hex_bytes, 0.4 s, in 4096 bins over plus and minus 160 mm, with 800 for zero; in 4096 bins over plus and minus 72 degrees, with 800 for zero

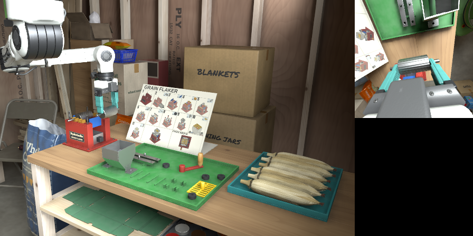R -293 331 1318, 2 100 2, -53 3 -85, 78. Base. Camera 544, 0 27 96, 100 -2 0

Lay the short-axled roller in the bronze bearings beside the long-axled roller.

39169473F81080780546D800800800
